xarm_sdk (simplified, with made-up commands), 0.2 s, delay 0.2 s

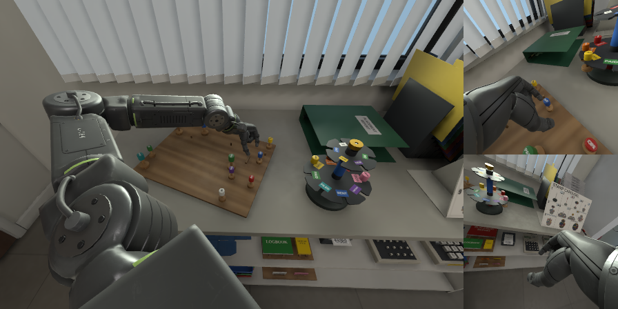R 423 -299 203, -7 26 -96, 97 25 0, 26, tips 13 13 104, 13 66 106, 5 37 62, -8 34 56, -18 33 50. L 469 376 113, 6 -35 -93, -98 -20 1, 26, tips 13 -13 105, 13 -66 106, 5 -37 62, -8 -33 55, -18 -33 50. Base. Head 49 45. Camera 105 62 554, 46 54 -70, 76 -65 0
right.set_servo_cartesian([422.9, -299.3, 203.3, 180.0, -15.4, 104.8])
right.set_gripper_position(273)
right.move_thumb(12.7, 12.7, 104.4)
right.move_index(13.0, 65.8, 105.6)
right.move_middle(5.3, 36.6, 62.4)
right.move_ring(-8.2, 33.7, 55.6)
right.move_little(-17.8, 32.8, 49.9)
left.set_servo_cartesian([469.0, 376.4, 112.6, 179.5, -20.8, -78.2])
left.set_gripper_position(276)
left.move_thumb(12.6, -12.7, 105.0)
left.move_index(12.8, -66.1, 105.8)
left.move_middle(5.4, -36.9, 62.3)
left.move_ring(-8.1, -33.4, 55.2)
left.move_little(-17.7, -32.7, 49.7)
base.move(0.0, 0.0, 0.0)
head.move(49.1, 44.7)

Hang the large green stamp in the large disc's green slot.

right.set_servo_cartesian([423.1, -299.4, 203.2, 180.0, -15.3, 104.7])
right.set_gripper_position(268)
right.move_middle(5.3, 36.6, 61.9)
right.move_ring(-8.2, 33.6, 55.5)
right.move_little(-17.5, 32.9, 49.7)
left.set_servo_cartesian([420.6, 423.7, 101.2, 179.8, -15.5, -74.8])
left.set_gripper_position(277)
left.move_index(12.8, -66.2, 105.8)
left.move_middle(5.5, -36.9, 62.4)
left.move_little(-17.5, -32.7, 49.8)
base.move(-0.1, 0.0, 0.0)
head.move(49.0, 44.7)
